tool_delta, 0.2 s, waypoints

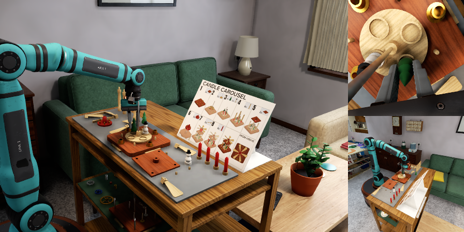R -160 594 1380, 3 99 -13, -97 0 -23, 23. Base. Camera 675, 1 36 93, 100 -4 0

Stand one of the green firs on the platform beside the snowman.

R499500505500500500492 B500500500
